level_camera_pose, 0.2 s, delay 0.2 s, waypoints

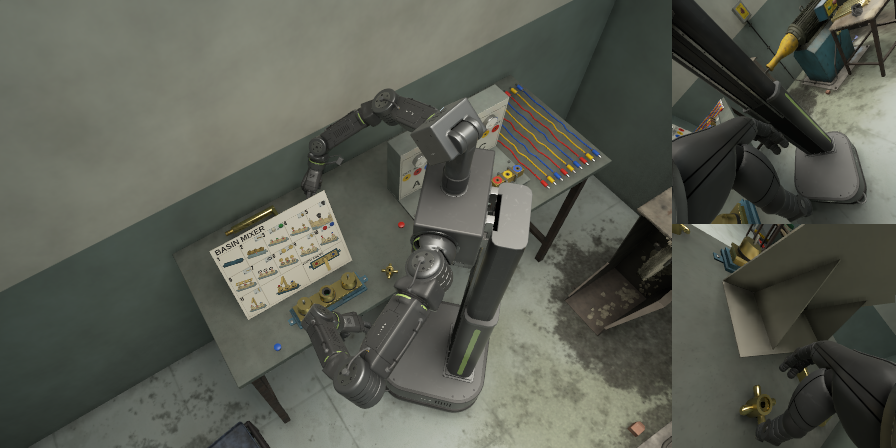R -205 1607 1113, -7 100 3, -37 0 -93, 62, tips 12 2 105, 20 77 105, 5 77 105, -8 33 55, -18 33 50. L -65 1551 547, 0 100 0, -96 0 -27, 62, tips 13 -2 105, 20 -77 106, 5 -77 106, -8 -34 55, -18 -33 50. Base. Camera 1692, -7 85 52, 100 8 0
R449902528493600503463500407062t500500500i500500500m500500500r500500500l500500500 L484888387500600500404500473062t500500500i500500500m500500500r500500500l500500500 B500500500

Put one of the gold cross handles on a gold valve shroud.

R446908528492600504463501407062m500502500r500500499 L484888387500600499404499473063i500499500r500500499
